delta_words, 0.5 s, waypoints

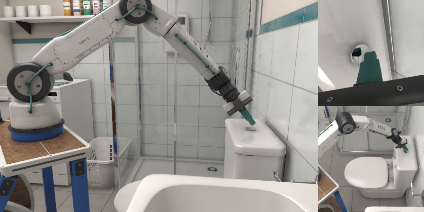R 379 286 999, 60 77 -20, 77 -63 -12, 0. Camera 1117, 0 21 98, 100 1 0

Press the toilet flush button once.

R left 1 down 21
